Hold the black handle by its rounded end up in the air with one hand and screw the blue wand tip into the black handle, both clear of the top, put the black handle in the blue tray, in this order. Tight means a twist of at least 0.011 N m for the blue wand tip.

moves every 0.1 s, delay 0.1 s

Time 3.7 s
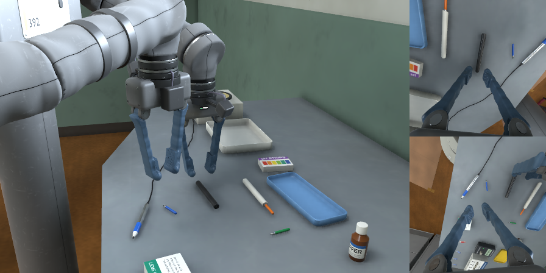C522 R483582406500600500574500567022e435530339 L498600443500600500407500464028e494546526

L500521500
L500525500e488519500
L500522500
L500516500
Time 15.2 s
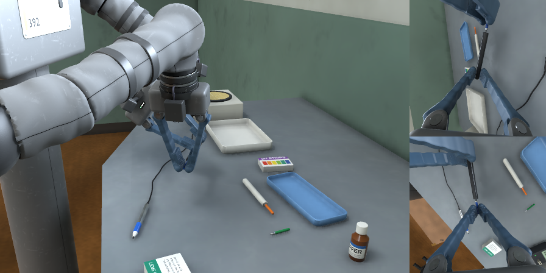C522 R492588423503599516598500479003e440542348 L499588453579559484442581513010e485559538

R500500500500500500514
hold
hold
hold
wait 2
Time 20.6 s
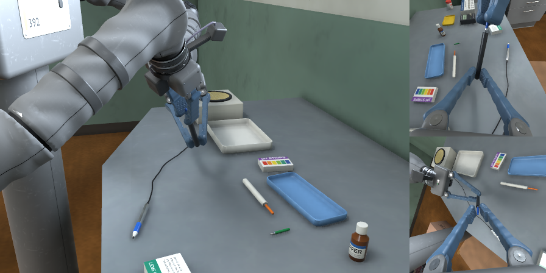C522 R493565434513577563581528449010e426555349 L497587450519560423403522494010e484532583

R500500500489439450500
R500499499489438450500
R500499499489438449500
R500500500490438450500e499483488
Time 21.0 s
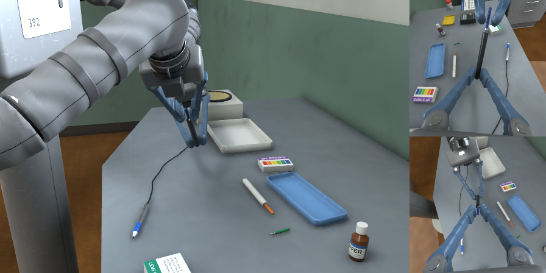C522 R493565434513577563596474512010e426548343 L497587450519560423403522494010e484532583

R500500500490438450500
R500500500490439449500
R500500500490439449500
R500500500490438449500
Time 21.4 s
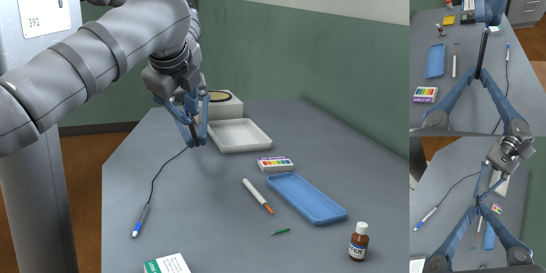C522 R493565435513577563542438567010e426543340 L497587450519560423403522494010e484532583

R500500499489438449500
R500499499489438449500
R500499500489439449500
R500500500489439449500
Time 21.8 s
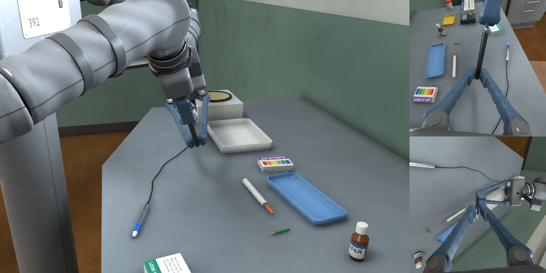C522 R493565434513577563457448573010e426537337 L497587450519560423403522494010e484532583

R500500500489438450500
R500500500489438450500
R500500500489438450500
R500500500490438450500
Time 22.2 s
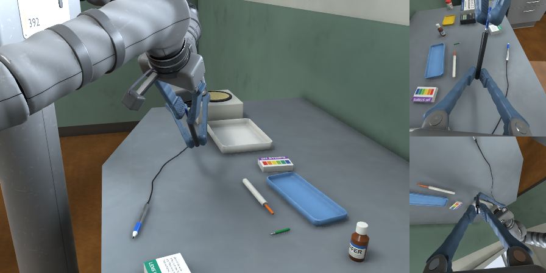C522 R493565434513577562407488535010e427534336 L497587450519560423403522494010e484532583

R500500500490438449500
R500500499490438449500
R500500499489438449500
R500500500489438449500
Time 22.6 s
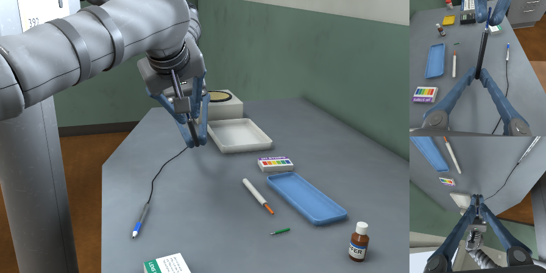C522 R493565434514577563421546461010e427529334 L497587450519560423403522494010e484532583

R500500500489438450500
R500500500490441452490
R500500500492455463500
R500500500496475479500
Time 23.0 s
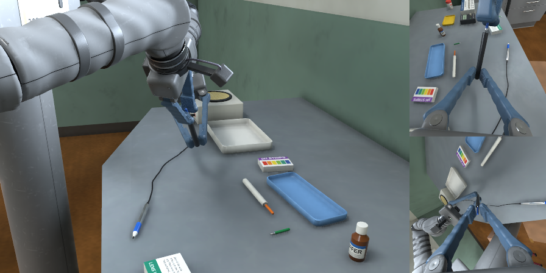C522 R493565434513577563482564426009e427527334 L497587450519560423403522494010e484532583

R500500500501505504500
R500500500505532526500
R500500500508550541500
R500500500510558548500
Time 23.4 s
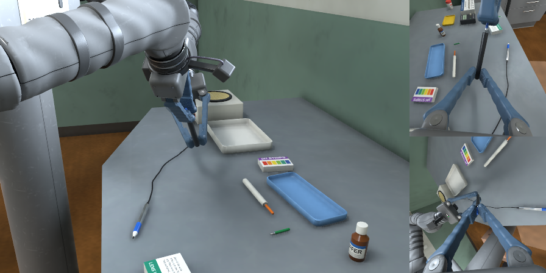C522 R493565434513577563475564427003e427527333 L497587450519560423403522494010e484532583

R500500500511561550500
R500500500511562551500
R500500500511562551500e499514505
R500500500511563551500
